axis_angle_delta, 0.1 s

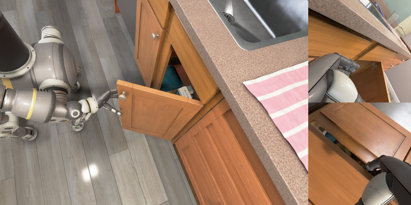R 461 -298 561, 90 -40 -20, 37 91 -17, 81, tips 13 -10 103, 17 87 105, 4 90 106, -11 90 102, -23 86 87. L 536 85 853, -29 -95 -14, -92 23 32, 81, tips 13 10 103, 18 -89 104, 3 -89 105, -11 -90 102, -24 -88 86. Camera 426 -619 1299, 21 37 -91, 96 -25 12

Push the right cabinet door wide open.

right position: -2.3 -4.8 0.0; rotation: -0.09 -0.07 0.99 0.7; thumb: 0.0 0.0 0.0; index: 0.0 0.1 0.0; middle: 0.0 0.0 0.0; ring: 0.0 0.0 0.0; little: -0.1 0.3 -0.2
left position: 0.0 0.0 0.0
